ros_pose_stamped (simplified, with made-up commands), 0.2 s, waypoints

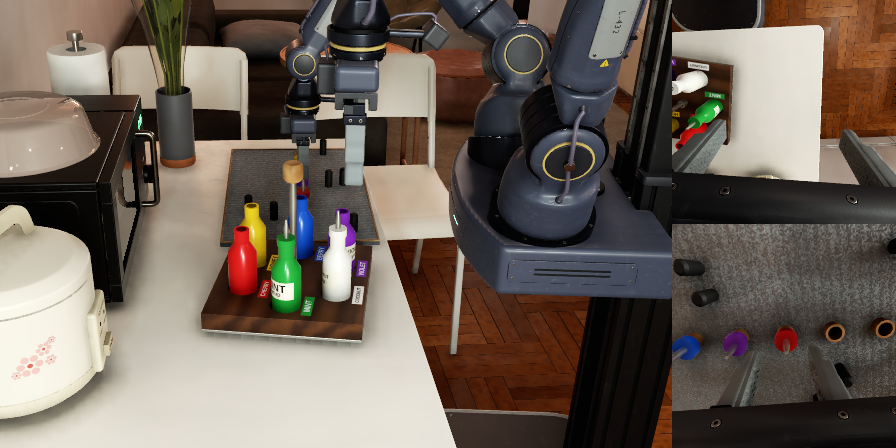R 453 -257 826, 0 0 -100, -10 99 0, 46. L 349 383 1110, 0 0 -100, 0 100 0, 110. Base. Camera 348 1308 1474, 2 -90 -44, -100 -3 2
right_pose: {position: {x: 0.4535, y: -0.2573, z: 0.8264}, orientation: {x: -0.051, y: 0.999, z: 0.000, w: 0.000}}
right_gripper: {position: 0.0462}
left_pose: {position: {x: 0.3490, y: 0.3825, z: 1.1097}, orientation: {x: 0.000, y: -1.000, z: 0.000, w: 0.001}}
left_gripper: {position: 0.1100}
base: {forward: 0.0000, left: 0.0000, turn_left: 0.000}

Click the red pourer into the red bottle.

right_pose: {position: {x: 0.4529, y: -0.2557, z: 0.8114}, orientation: {x: -0.054, y: 0.999, z: 0.001, w: 0.000}}
left_pose: {position: {x: 0.3492, y: 0.3822, z: 1.1098}, orientation: {x: 0.000, y: -1.000, z: 0.000, w: 0.000}}
base: {forward: -0.0001, left: 0.0000, turn_left: 0.000}
